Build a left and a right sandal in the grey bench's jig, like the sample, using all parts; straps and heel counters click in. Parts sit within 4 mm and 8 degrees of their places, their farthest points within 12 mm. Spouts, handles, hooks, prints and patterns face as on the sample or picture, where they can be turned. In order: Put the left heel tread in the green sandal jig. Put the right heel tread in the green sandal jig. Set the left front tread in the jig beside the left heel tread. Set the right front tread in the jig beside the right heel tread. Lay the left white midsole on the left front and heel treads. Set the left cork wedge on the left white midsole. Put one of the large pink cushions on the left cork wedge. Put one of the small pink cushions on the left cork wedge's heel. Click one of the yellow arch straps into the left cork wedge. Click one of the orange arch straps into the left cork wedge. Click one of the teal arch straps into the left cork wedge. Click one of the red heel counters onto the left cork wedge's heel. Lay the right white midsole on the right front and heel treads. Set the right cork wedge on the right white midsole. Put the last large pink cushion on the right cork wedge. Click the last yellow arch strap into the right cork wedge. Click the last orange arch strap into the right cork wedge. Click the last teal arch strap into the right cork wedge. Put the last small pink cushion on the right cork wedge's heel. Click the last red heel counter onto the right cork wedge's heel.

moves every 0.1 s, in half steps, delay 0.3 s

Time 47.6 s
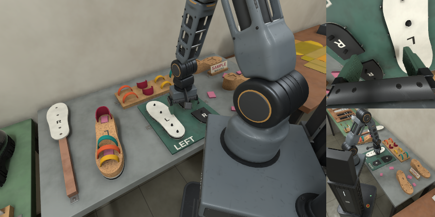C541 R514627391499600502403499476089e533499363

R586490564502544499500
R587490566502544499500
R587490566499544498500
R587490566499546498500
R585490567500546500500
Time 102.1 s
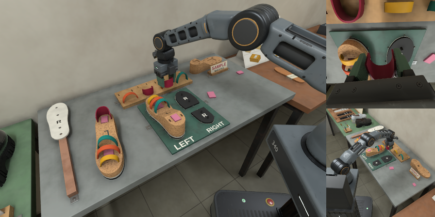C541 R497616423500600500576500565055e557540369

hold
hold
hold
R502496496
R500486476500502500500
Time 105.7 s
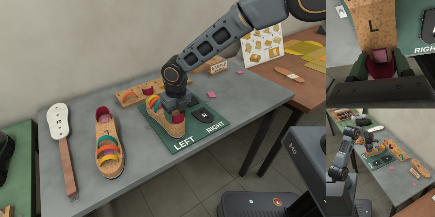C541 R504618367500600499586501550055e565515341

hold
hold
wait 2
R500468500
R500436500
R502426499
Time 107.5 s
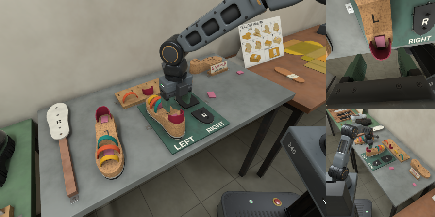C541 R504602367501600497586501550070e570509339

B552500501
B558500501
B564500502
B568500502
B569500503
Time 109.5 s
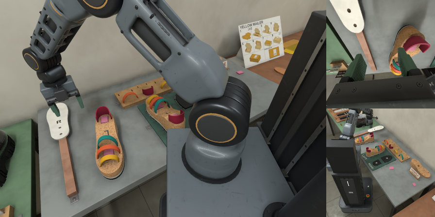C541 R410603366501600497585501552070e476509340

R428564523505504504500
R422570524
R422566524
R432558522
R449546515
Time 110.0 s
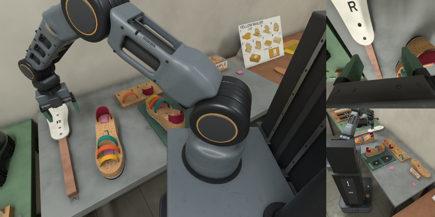C541 R397613370500600499586500551088e465523344

R473526507
hold
R498498501
hold
R498504501
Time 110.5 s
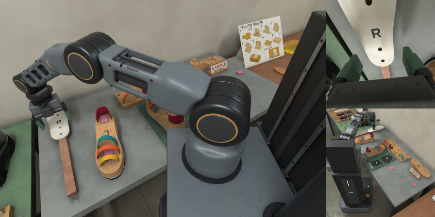C541 R381627374500600499586500551089e455546347

R498518501
R496534501500498500500
R496542501
R497540500
R500524500
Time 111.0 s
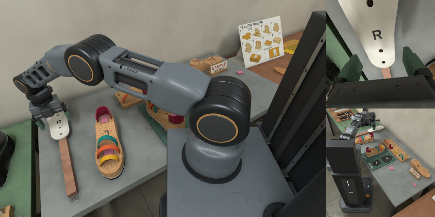C541 R381628375500600500586501551089e455548347

hold
hold
R500500500500500500471
hold
hold
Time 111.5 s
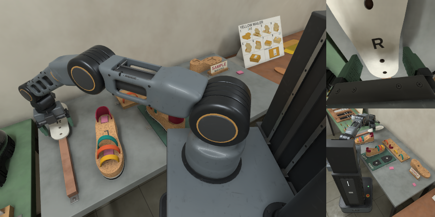C541 R380636375500600500586501552089e454554347

hold
hold
hold
hold
hold
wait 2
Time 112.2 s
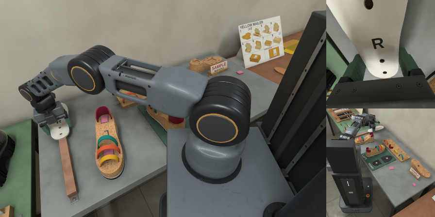C541 R380636375500600500586501552073e454554347

R516476501
R532452504
R553432506
R569426507
R579422510
R581422510
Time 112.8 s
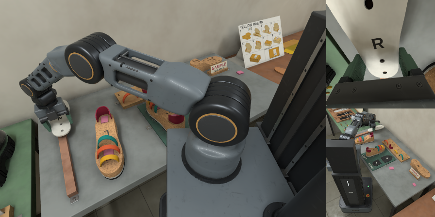C541 R387628375499600499586501552072e457540347

R583428509
R586434510
R594454511
R603474512
R607488512500498497500
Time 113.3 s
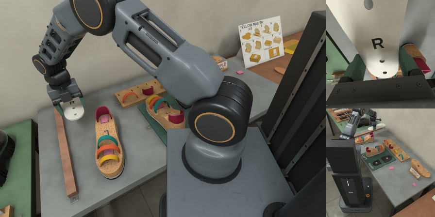C541 R406610378499600499586501552072e470519347

R608494513
R608496513500498500500
R610496512500496500500
R610496512
R608496513
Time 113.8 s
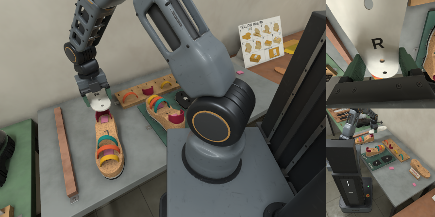C541 R433605382500600499585500552072e486503345

R608496513
R608496513
R607496512
R605496513
R607496514
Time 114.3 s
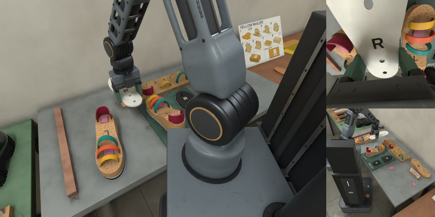C541 R463604385500600499584501554072e502495343

R609496515
R609496515
R608500513
R604512514
R598530513
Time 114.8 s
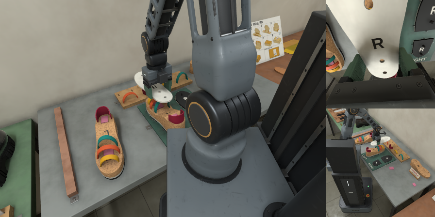C541 R491603389500600499584501554072e515490339

R588552513
R579570510
R574580511
R571580510
R561568510
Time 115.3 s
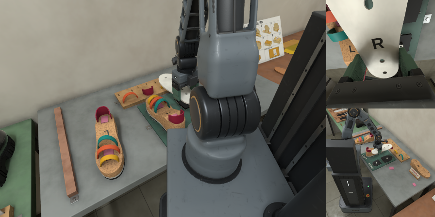C541 R517611392500600499584501554072e522491344

R547554508
R526530506
hold
hold
hold
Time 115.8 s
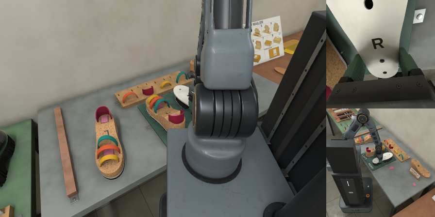C541 R533629395500600499584500554072e530501363

R500508500501504502500
R502516499501506502500
R502520499
R500522500501502502500
R500522500
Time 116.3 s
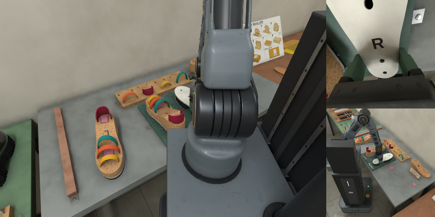C541 R533631395500600500585500552072e530501364

R500520500
R498512501
hold
hold
hold
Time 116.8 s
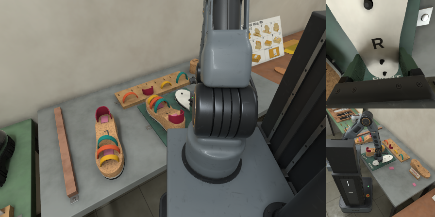C541 R533636395499600500586501551072e531505369

R500502500500500500512
hold
hold
hold
hold
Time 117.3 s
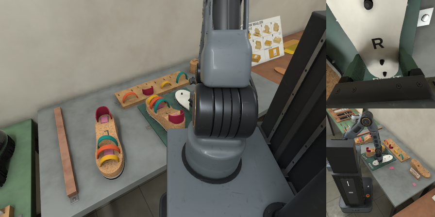C541 R533636395499600500586500551073e531506369

hold
hold
hold
R500480500
R500460500
R500454500
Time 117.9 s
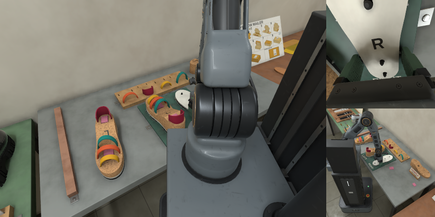C541 R533637395499600500586500551084e531506369

R500462500
R500478500
hold
hold
R500500500
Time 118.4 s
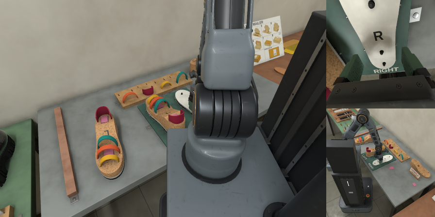C541 R533627395499600500586500551084e530500361

hold
B495500499
B485500497
B474500494
B464500491
B456501488
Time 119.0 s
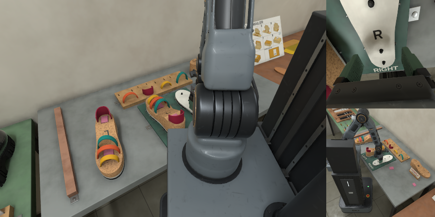C541 R534627395500600500586500551084e531499361

B448501486
B442501486
B436501487
B432501484
B431501484
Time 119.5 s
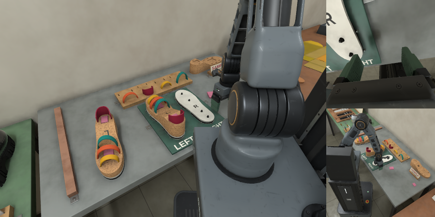C541 R560627394500600500588500548084e553499361

B431501484
B433501484
B437501485
B441501486
B449501489
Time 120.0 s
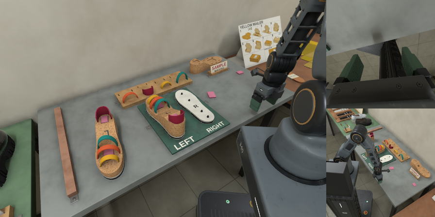C541 R600627391499600500590500543084e591499358

B457500491
B466500493
B476500494
B486500495
B497500496
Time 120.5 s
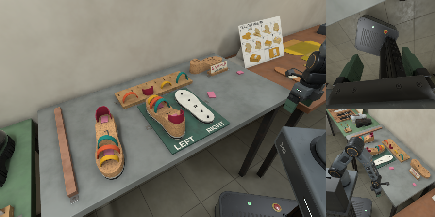C541 R631627388499600500592501539084e622499355

B505500490
B511500479
B516500466
B521499454
R500500500 B525499444
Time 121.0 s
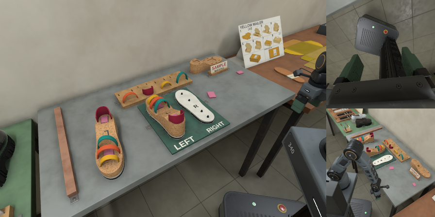C541 R637627387499600500594500535084e628499354

B529498437
B533498430
B536497424
B537497421
B537497421
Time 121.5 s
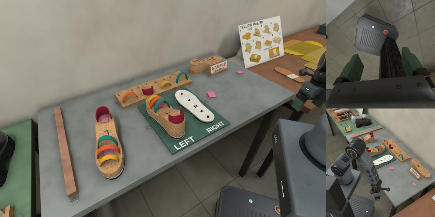C541 R639627388499600501598500518084e625499357

B538497421
R500500500 B537497422
B535497427
B533498433
B529498442
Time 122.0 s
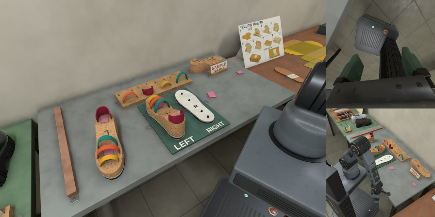C541 R642627389500600501599500489084e620499363

B525499449
B520499457
B515499469
R500500500 B509499480
hold
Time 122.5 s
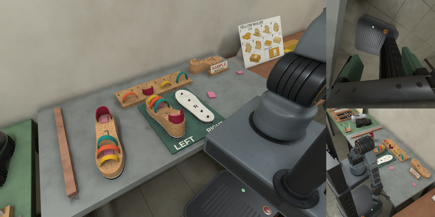C541 R645627389500600501594500466084e618499369

R498500501
hold
hold
hold
hold
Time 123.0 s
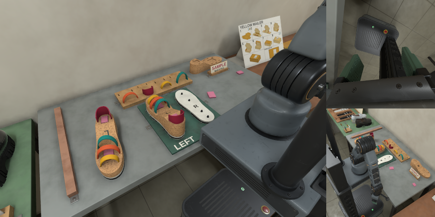C541 R645627389500600501592500462084e617499371

R479498525500504500505 B500500500
R457496553500506500500
R439494573500508500500
R432494584500512500500
R429494586500512500500
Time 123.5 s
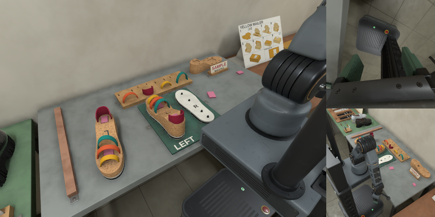C541 R643627393500600501592500460084e616499372

R427492587500512500500
R428492589501512502500
R430494587501512502500
R428494589501512502500
R427494587501510502500
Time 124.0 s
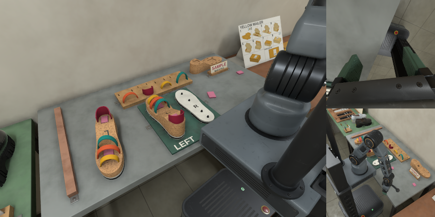C541 R622625417501600500587500450089e603499384

R427492590501510502500
R428492589500512500500
R430492587500512500500
R428494589501512502500
R428494589500512503500
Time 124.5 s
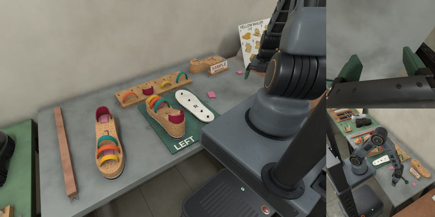C541 R605623437500600500582500443089e594501392

R430494587500512503500
R430494587501510502500
R430494587502510499500
R428494589500512500500
R428494589501512502500
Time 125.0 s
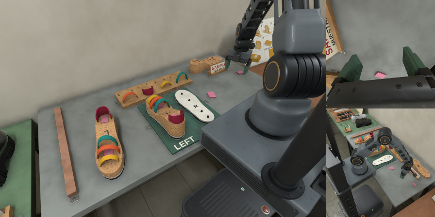C541 R585622460500600500575500434089e584508402

R430496587501512502500
R430498585500512500500
R429506586500510500500
R432514584501510502500
R442516574501510502500
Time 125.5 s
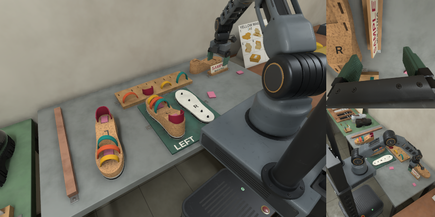C541 R564620485500600500567500425089e573524415

R455514557503508500500
R476508532
hold
R500500503
R500500500500500500500
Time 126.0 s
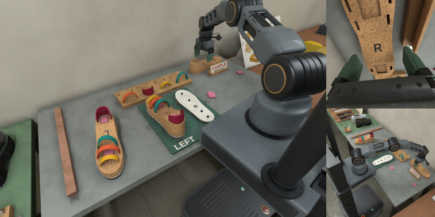C541 R550623502500600500561500421089e566545423

R500500500
hold
R500504500
R500522500
R500542500
R501552502
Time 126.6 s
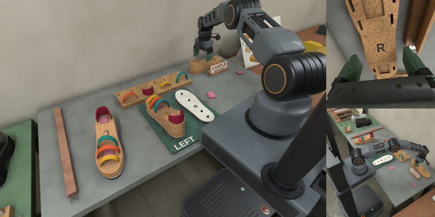C541 R550623502500600500561500421089e566545423

R501548502
R500530500
hold
hold
R500498500498500501473
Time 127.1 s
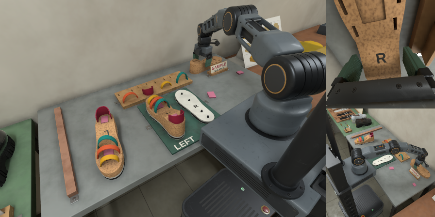C541 R550634502500600500561500421089e566552425

R500500500
R500500500500500500500
hold
hold
R500500500
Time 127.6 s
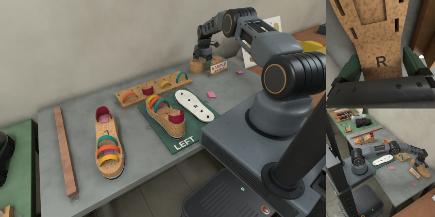C541 R550634502499600500561500421089e566553425

hold
hold
R497474490500496500500
R496446478500492500500
R492416461503484500500
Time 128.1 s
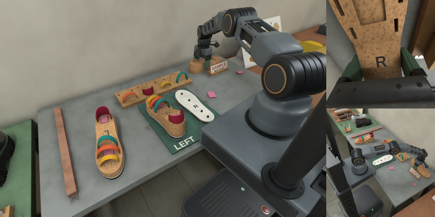C541 R550634502499600500561500421077e566553425

R489408444500478500500
R485422427500472500500
R483446411500466500500
R480470396499460498500
R478484395499458498500
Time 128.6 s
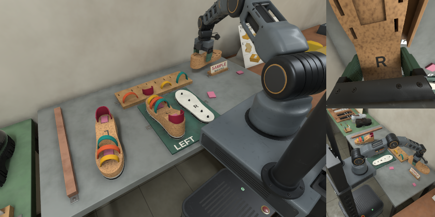C541 R548618492499600500571501430077e566534419

R479492392500458500500
R479492392500458500500
R479492392500458500500
R477492393499458498500
R477492393497458500500
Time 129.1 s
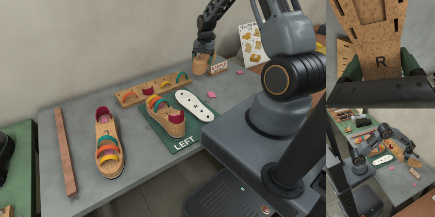C541 R543613465499600500592501460077e564511404

R479492392498458501500
R479492392500458500500
R477494393500458500500
R477504396500458500500
R480516396500460500500
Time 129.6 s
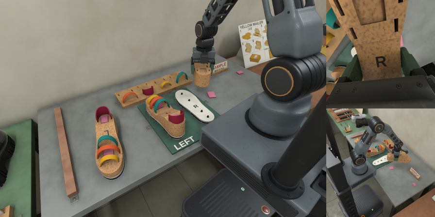C541 R538611436499600499600501499077e563499387

R480532401499462498500
R481546408499464498500
R483544421500468500500
R487534441498476501500
R493518466498486501500
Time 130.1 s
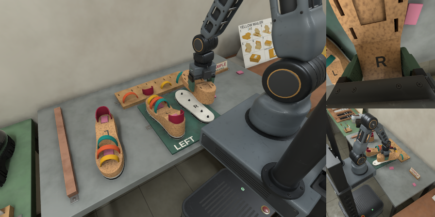C541 R533618406501600500592500538077e559494375

R497506490
hold
hold
R498506501500498500500
R498516501500494500500
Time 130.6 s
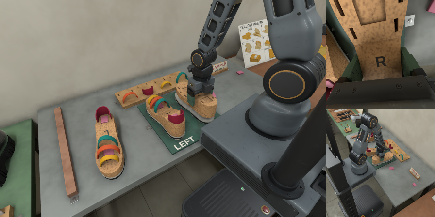C541 R531623398500600499587500549077e555495374

R498524501
R498524501
R500514500
hold
hold
